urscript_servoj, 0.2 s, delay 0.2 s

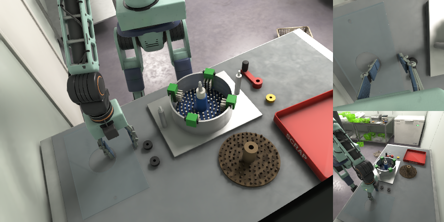R joints 20 51 13 81 -13 49 -22, 601 -121 883, 0 0 -100, -31 95 0, 68. Torso joints 394. Base. Camera 1020 76 1578, -60 -5 -80, 11 98 -14
servoj([0.3506, 0.8956, 0.2183, 1.4141, -0.2202, 0.8593, -0.3860])
rq_move(130)
set_torso([0.394])
set_base([0.000, 0.000, 0.0000])

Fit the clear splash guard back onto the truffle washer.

rq_move(174)
